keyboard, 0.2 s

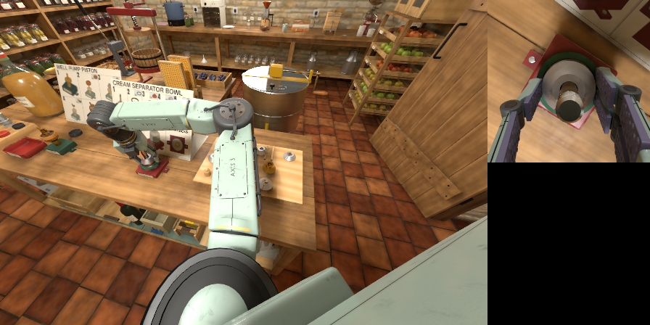R -400 487 463, -9 96 28, 95 0 30, 57. Base. Head -22 48. Camera 556, 0 74 67, 100 0 0

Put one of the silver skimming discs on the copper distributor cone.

> f5 s1 x6
